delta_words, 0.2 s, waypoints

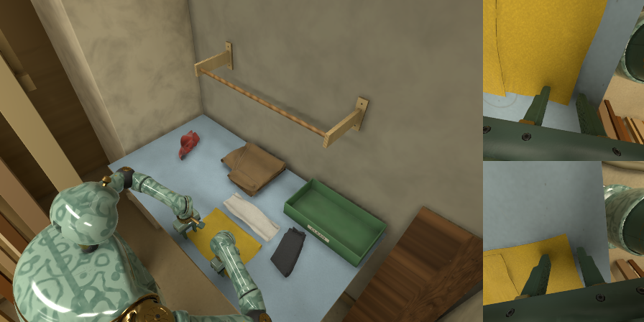R -86 1134 520, 1 100 0, -72 0 -70, 41. L -258 1134 692, -1 100 1, -71 0 -70, 41. Base. Camera 1158, -2 70 71, 100 2 0

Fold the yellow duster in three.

R down 8 L left 1 down 8 near 1 B500500500
